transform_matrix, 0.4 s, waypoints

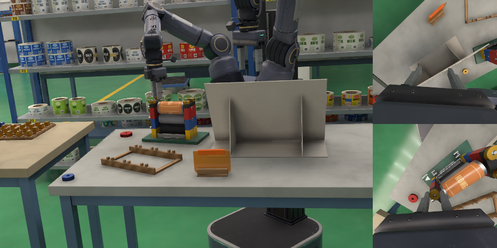R 486 -113 179, 0 -1 -100, 9 100 -1, 26. L 427 373 323, 0 0 -100, -1 -100 0, 66. Base. Camera 1567 1494 565, -58 -77 -26, -78 62 -8
right matrix: -0.996 0.091 0.000 0.486 0.091 0.996 -0.006 -0.113 -0.001 -0.006 -1.000 0.179; gripper: 0.026
left matrix: 1.000 -0.006 0.000 0.427 -0.006 -1.000 -0.002 0.373 0.000 0.002 -1.000 0.323; gripper: 0.066
base: 0.000 0.000 0.000

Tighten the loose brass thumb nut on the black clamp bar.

right matrix: -0.552 0.834 -0.005 0.486 0.834 0.552 -0.005 -0.112 -0.002 -0.007 -1.000 0.179; gripper: 0.000
